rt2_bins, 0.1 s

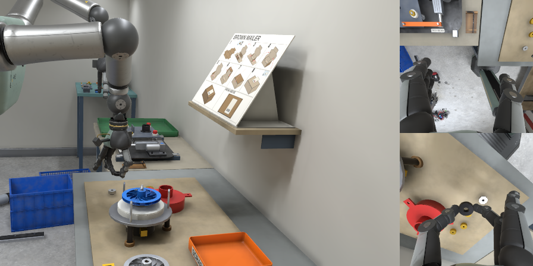R 437 -12 118, 1 -1 -100, -66 75 -1, 24, tips 0 -22 145, 23 84 143, 0 19 147, -23 78 145. L 398 392 322, 0 0 -100, 0 -100 0, 126, tips 0 76 145, 23 -74 147, 0 -74 147, -23 -74 147. Base. Camera 372 -1280 572, 25 94 -23, 97 -24 8

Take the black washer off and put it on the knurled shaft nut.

0 125 140 119 127 128 140 237 128 128 128 128 128 128 128 128 128 128 128 128 128 128 128 128 128 128 0 128 128 128 128 128 128 128 128 128 128 128 128 128 128 128
